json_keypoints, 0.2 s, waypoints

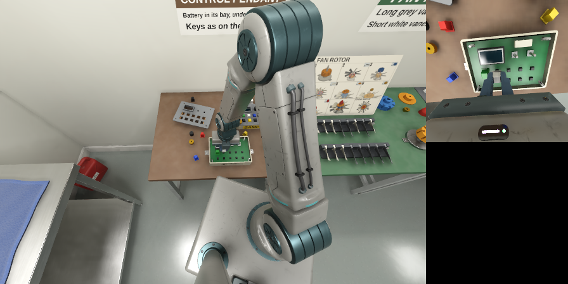R 333 241 69, 0 0 -100, 36 -93 0, 15. Base. Camera -16 172 785, 45 16 -88, 33 -94 0
{"arm": {"points": [333.0, 241.4, 189.1, 326.9, 257.9, 69.1, 339.6, 225.0, 69.1]}, "base": [0.0, 0.0, 0.000]}

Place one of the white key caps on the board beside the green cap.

{"arm": {"points": [332.3, 241.2, 177.0, 326.7, 255.9, 57.0, 338.0, 226.7, 57.0]}}
